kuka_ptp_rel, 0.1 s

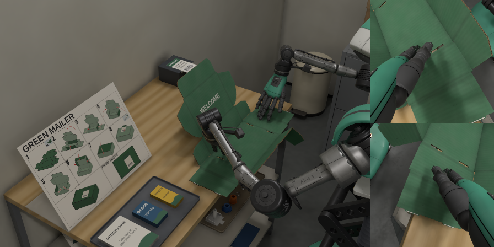R joints 39 43 -25 93 69 -97 -54, 474 -278 824, -12 -29 -95, 17 94 -31, 30, tips 55 104 74, 27 143 97, -4 155 100, -17 145 97, -40 123 85. L joints 52 35 -40 89 67 -99 -52, 494 194 836, -7 36 -93, 0 93 36, 29, tips 56 -104 74, 26 -143 97, 5 -154 102, -18 -145 97, -39 -121 88. Torso joints 234. Base. Camera -69 1288 1954, 43 -67 -60, -85 -53 -1

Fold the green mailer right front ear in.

R: PTP_REL {A1 0.12, A2 -0.09, A3 -0.06, A4 -0.18, A5 -0.04, A6 -0.01, A7 -0.06}
R: GRIP(15.5)
R: SET_middle({middle_x 1.6, middle_y 0.6, middle_z -0.4})
L: PTP_REL {A1 -0.31, A2 0.02, A3 -0.12, A4 -0.55, A5 -0.21, A6 0.55, A7 -0.57}
L: GRIP(29.1)
